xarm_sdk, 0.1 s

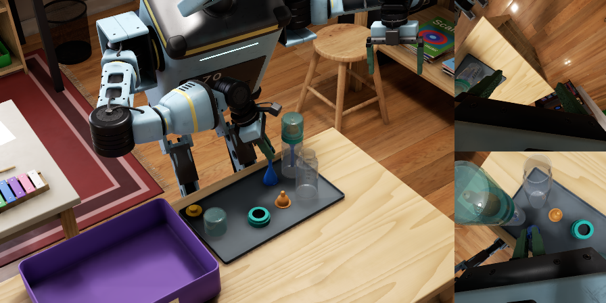R 399 -3 109, 21 37 -91, 86 -51 0, 9. L 423 351 263, 26 -5 -96, 68 72 15, 110. Base. Camera 1628 -624 1277, -71 29 -64, 42 91 -6
right.set_servo_cartesian([399.3, -2.6, 109.1, -179.7, -25.1, 59.2])
right.set_gripper_position(70)
left.set_servo_cartesian([422.8, 350.7, 263.0, 171.2, 12.9, 134.7])
left.set_gripper_position(850)
base.move(0.0, 0.0, 0.0)

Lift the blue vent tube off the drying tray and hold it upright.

right.set_servo_cartesian([402.7, -15.9, 143.8, -175.3, -28.2, 54.2])
right.set_gripper_position(62)
left.set_servo_cartesian([423.1, 318.4, 267.6, 181.1, 22.0, 140.2])
left.set_gripper_position(819)
base.move(0.0, -0.1, 0.0)
